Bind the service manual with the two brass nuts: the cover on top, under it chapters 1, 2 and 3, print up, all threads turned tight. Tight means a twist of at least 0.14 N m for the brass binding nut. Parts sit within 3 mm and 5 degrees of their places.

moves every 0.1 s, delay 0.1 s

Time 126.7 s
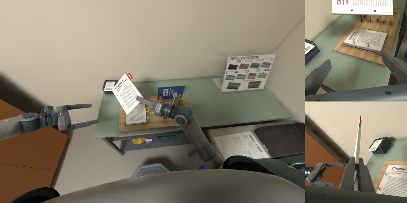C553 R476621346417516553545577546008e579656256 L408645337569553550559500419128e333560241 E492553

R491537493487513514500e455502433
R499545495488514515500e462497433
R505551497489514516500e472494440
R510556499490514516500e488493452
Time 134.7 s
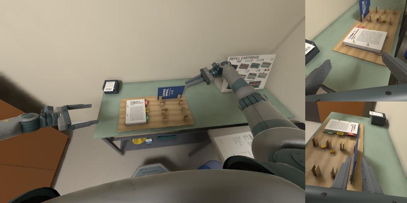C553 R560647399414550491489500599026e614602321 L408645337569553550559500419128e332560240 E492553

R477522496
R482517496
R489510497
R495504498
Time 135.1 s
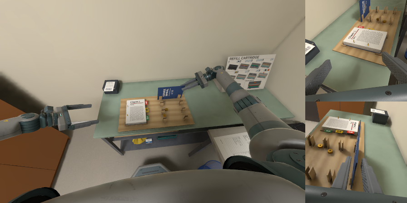C553 R554654398414550491489500599026e611606320 L408645337569553550559500419128e332560240 E492553

hold
hold
R501499499499500500474
hold
R500499499
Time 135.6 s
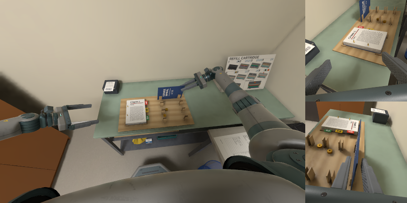C553 R553654398414550490489500599005e611606320 L408645337569553550559500419128e332560240 E492553

hold
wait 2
R500497499
R501488499
R501476499
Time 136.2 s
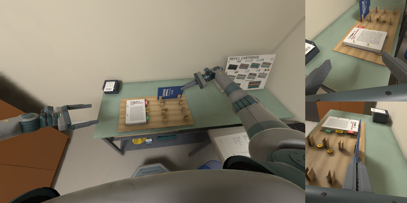C553 R553654398414550490489501599002e611606320 L408645337569553550559500419128e332560240 E492553

R500462499500501501500
R496452498499502502500
R484450497497505505500
R469453496494509508500
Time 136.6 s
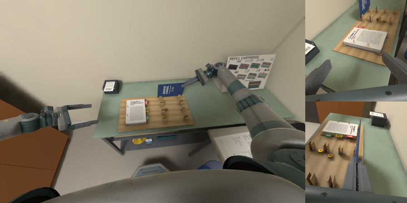C553 R553642398414550491490501600002e616603319 L408645337569553550559500419128e332560240 E492553

R455462494492513511500
R448468493490515514500
R445473492490516515500
R444474492490516515500
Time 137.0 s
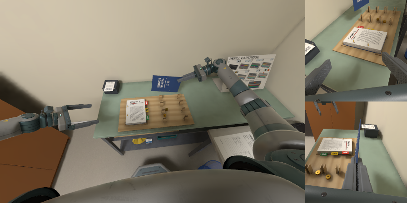C553 R540631397409541498502508600002e618606314 L408645337569553550559500419128e332560240 E492553

R444476491489516514500
R445477489489516514500
R447479485488516513500
R449482480488516513500
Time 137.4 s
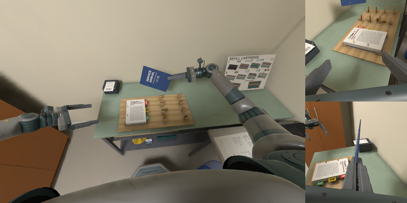C553 R519622394404526514520524595002e618616306 L408645337569553550559500419128e332560241 E492553

R450485475487516512500
R452488470486515511500
R457490467486514510500e504508487
R461493465486513509500e504504491
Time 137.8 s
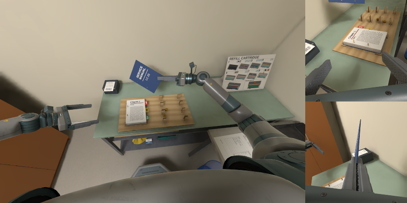C553 R503618387406517528533541585002e619619301 L408645337569553550559500419128e332560241 E492553

R465495463487511508500e500508491
R466496460487510507500e485526482
R468498459487509507500e467546471
R467499457486511507500
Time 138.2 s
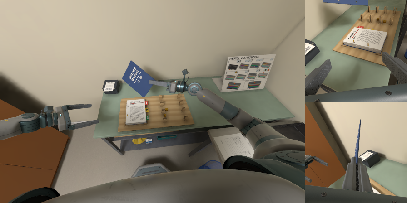C553 R490617374409515538540556573002e615626295 L408645337569553550559500419128e332560241 E492553

R465501455484512508500
R466504455483514509500
R468508456483515510500
R474514461484515510500
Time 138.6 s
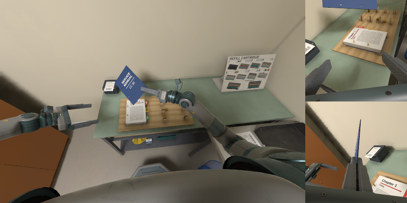C553 R479618360413515547543571555002e593648277 L408645337569553550559500419128e332560241 E492553

R480521465485514511500
R486529472486514512500e437524414
R492536476486514514500e437515406
R498543483487514515500e437505404
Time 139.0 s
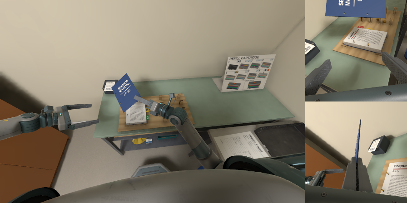C553 R472625349420514559540585535002e571658249 L408645337569553550559500419128e333560241 E492553

R504549488488514515500e446497413
R509555494489514515500e466492432
R513559497490514516500e487492451
R516561499490514516500e502493467
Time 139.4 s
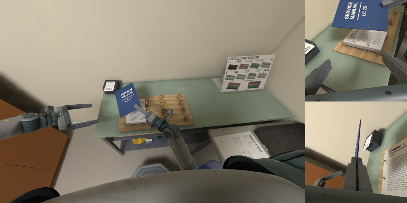C553 R472639346427510568530594518002e559657228 L408645338569553550559500419128e333560242 E492553

R516561499491514516500e509496480
R515554498492513514500e511497489
R512544498493510511500e510499496
R508527499495507507500e506499499
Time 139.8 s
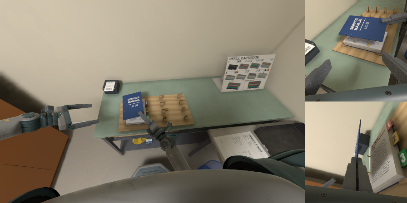C553 R477659345437505578514599505002e562655219 L408645338569553550559500419128e333560242 E492553

R505514500
hold
hold
R501498499
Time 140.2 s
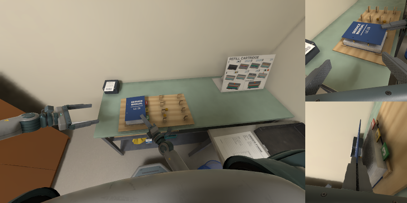C553 R479667345442505581508600500002e564655219 L408646338569553550559500419128e333560242 E492553

hold
hold
hold
R501498499
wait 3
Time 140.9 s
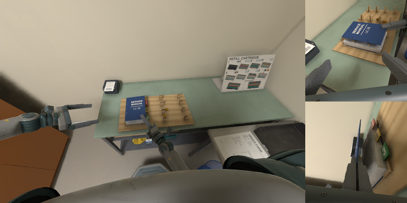C553 R479666345442505581508600500002e563655219 L408645338569553550559500419128e333560242 E492553

hold
R500501499501500501500
R500504499501499501500
R501506499
R502506499501499500500
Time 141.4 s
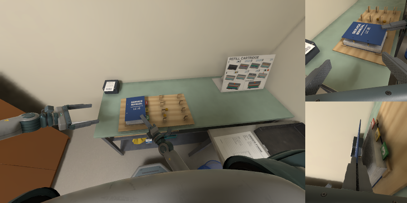C553 R478668345441504581508600500002e566655221 L408645338569553550559500419128e333560242 E492553

R501506499
R501504499501500499500
R500503499501500498500
R501502499501500497500
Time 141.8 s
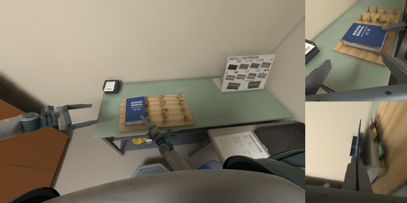C553 R478669345441504581508600501002e568656222 L408645338569553550559500419128e333560242 E492553

R501502499
R501501499500500498500
R501501499500500498500
R501500499500500498500
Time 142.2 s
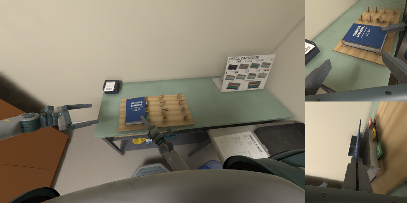C553 R478670345441506581512599501002e566656221 L408645338569553550559500419128e333560242 E492553

R501499499501500498500
R500499499501500498500
R500499499501500497500
hold
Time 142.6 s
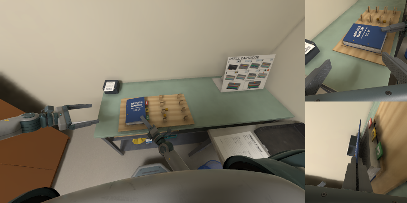C553 R478671345441507581515599502002e564655220 L408645338569553550559500419128e333560242 E492553

hold
R501498500500500499500
hold
hold
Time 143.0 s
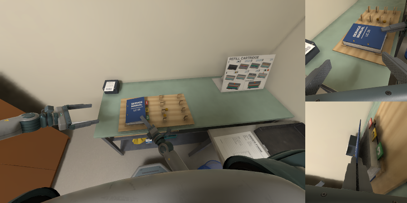C553 R478670345441509581517599501002e563655219 L408645338569553550559500419128e333560242 E492553

R501499499
R501499499501500500500
hold
hold
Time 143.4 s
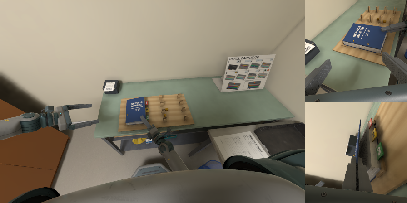C553 R478670345442508581517599502002e563655219 L408645338569553550559500419128e333560242 E492553

R501499499500500500511
hold
hold
hold
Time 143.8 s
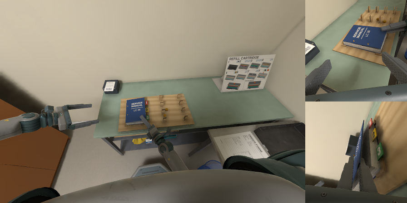C553 R478670345442509581517599502013e562655219 L408645338569553550559500419128e333560242 E492553

hold
R504499495
R508498489
R514497481
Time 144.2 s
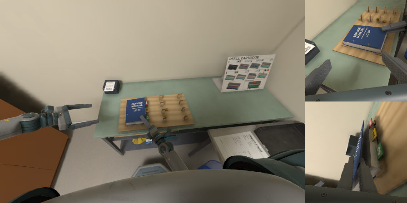C553 R479670344442509581517599502013e563655218 L408646338569553550559500419128e333560242 E492553

R518496476
R518496476
R515497479
R510498487
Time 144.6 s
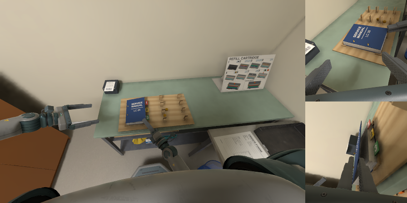C553 R484669337442509581517598502013e568653213 L408645338569553550559500419128e333560242 E492553

R505499493
hold
hold
hold
hold
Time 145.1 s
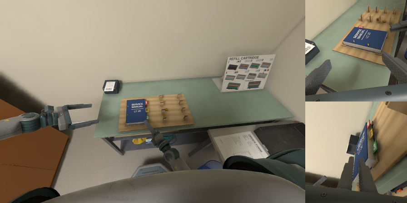C553 R485669335442509581517599502013e571652210 L408645338569553550559500419128e333560242 E492553

hold
R502500499
hold
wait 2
R511494502498498496521
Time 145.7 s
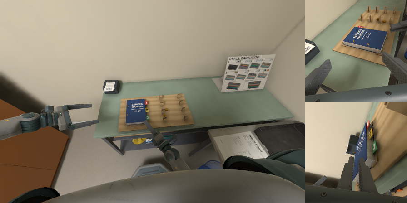C553 R486670335442509581517599502013e572652210 L408645338569553550559500419128e333560242 E492553

R521488505496495492500e496498493
R533482508494492487500e498499496
R540480509492490484500e505502506
R542480510491489481500e511505519
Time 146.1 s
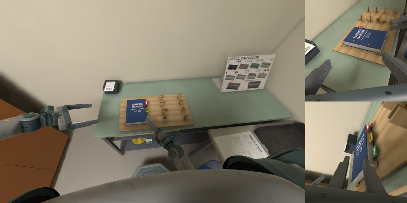C553 R492666337438518576526596499034e572651209 L408645338569553550559500419128e333560242 E492553

R539482510491489480500e517508533
R532486510490489480500e521509544
R526490509490489480500e523509553
R519494508490489480500e522508560
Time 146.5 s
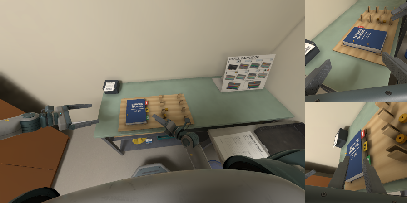C553 R504660340435540565548588494034e578654222 L408645338569553550559500419128e333560242 E492553

R515498508490489479500
R512500508490489480500
R511500508490489480500
R511500507490488480500
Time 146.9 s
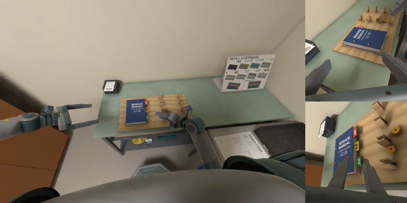C553 R508659343439559553565575492034e583655237 L408645338569553550559500419128e332560242 E492553

R511500507490488480500
R511500507490488480500
R511499507490488480500e512483574
R512498507490488480500e520474578
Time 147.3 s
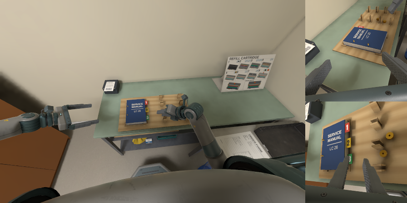C553 R512659346450579536583555495034e587652266 L408645337569553550559500419128e332560241 E492553

R513498508490488480500e526465580
R514498508490489480500e525459579
R514498508490489480500e520456576
R513498507490489480500e514454571
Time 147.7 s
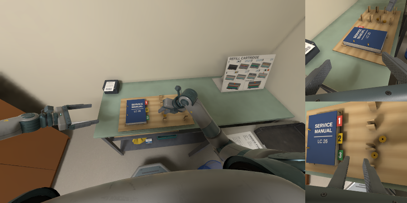C553 R515659348464590523593537501034e593644286 L408645337569553550559500419128e332560241 E492553

R513497508490488480500e508452567
R513498508490488480500e504452561
R514501508491489481500e500453554
R512514506492491484500e502461541
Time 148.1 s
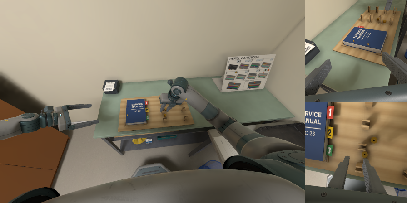C553 R519659351487599507598512512034e597625313 L408645337569553550559500419128e332560241 E492553

R509528504494494489500e504469528
R506538502496496494500e508478516
R504541501e508488506
R503535500
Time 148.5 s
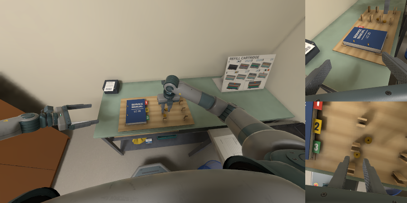C553 R522666353499600500598501519034e598617319 L408645337569553550559500419128e333560241 E492553

R501528499
R500517499
R500508499
R500502499501500500500
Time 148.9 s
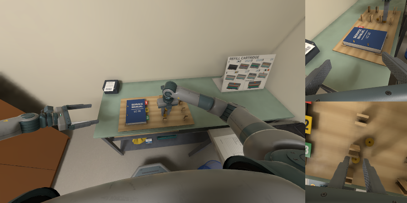C553 R522677353500600499598500519034e600617319 L408645337569553550559500419128e332560241 E492553

hold
R501499499
hold
R501500499
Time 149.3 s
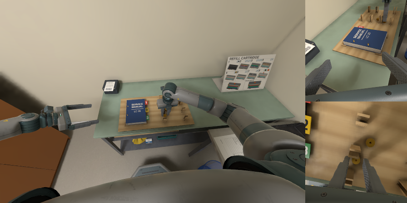C553 R522677353500600500598500519034e600617319 L408645337569553550559500419128e332560241 E492553

R501503499
R501507499
R501510499
R501511499
R501509499
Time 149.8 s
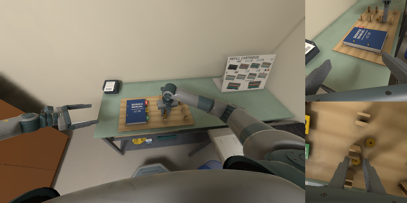C553 R522679353500600500598500519034e599618318 L408645337569553550559500419128e332560241 E492553

R501506499
hold
hold
hold
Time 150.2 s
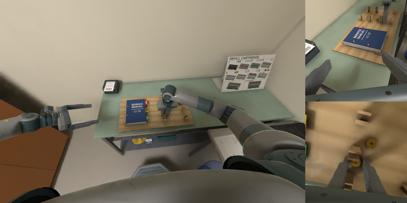C553 R522682353500600500598500519034e599619317 L408645337569553550559500419128e332560241 E492553

R501500499500500500466
hold
hold
hold
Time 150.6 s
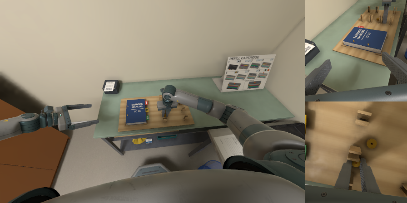C553 R522682353500600500598500519020e599619317 L408645337569553550559500419128e332560241 E492553

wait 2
R501498500
R501488500
R501475500
R499459500
R495449499500498500500e500472524
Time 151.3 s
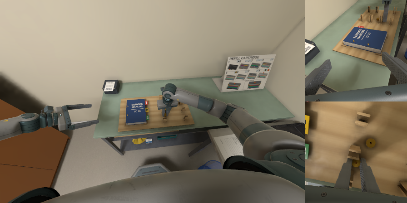C553 R522676353500600500598500519020e600617319 L408645337569553550559500419128e332560241 E492553

R481452499499492500500e488469531
R465462498499486500500e475465538
R450477497499481500500e460475535
R443486497500478500500
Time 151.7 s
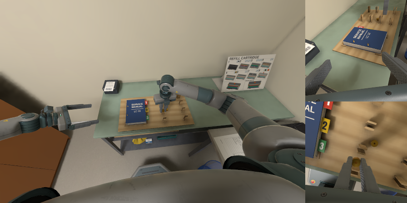C553 R512663353500600500595500531020e593607330 L408645337569553550559500419128e332560241 E492553

R440493497500477500500
R440495497500477501500
R440495497500477501500
R440495497500477501500
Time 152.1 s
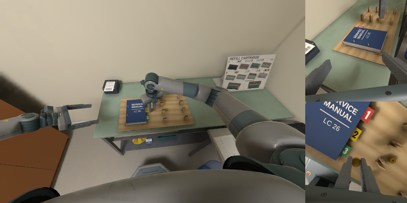C553 R492661352500600499583500555020e575604337 L408645337569553550559500419128e333560240 E492553

R439495497500477501500
R439496497500477501500
R439496497501477501500
R440496497501477501500
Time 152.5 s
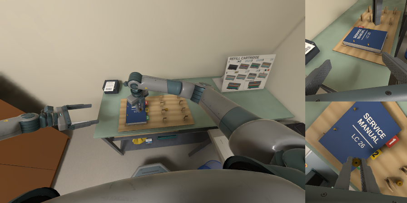C553 R472660351500600499566501575020e556601340 L408645337569553550559500419128e333560240 E492553

R445499497501478501500
R452503497500479501500
R465508498500484501500
R479510498500488501500
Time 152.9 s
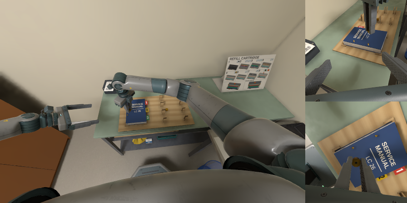C553 R455661351500600499546501589020e539598340 L408645337569553550559500419128e333560241 E492553

R491508499
hold
R500501499501499500500
hold
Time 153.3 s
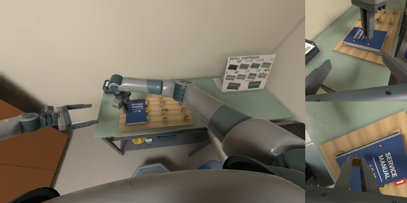C553 R452663350500600499541501591020e537598340 L408645337569553550559500419128e333560241 E492553

hold
hold
hold
R501504499
R501510499
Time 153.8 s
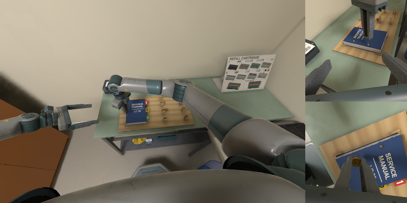C553 R452663350500600500540500591020e537598339 L408645337569553550559500419128e333560241 E492553

R501516498
R501517499
R501515499
R501511499
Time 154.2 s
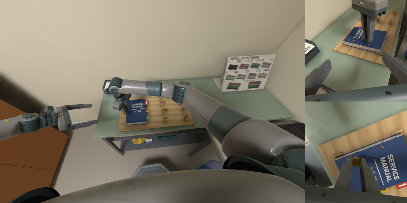C553 R452668350500600500540500591020e537600338 L408645337569553550559500419128e333560241 E492553

R501506499
hold
hold
hold
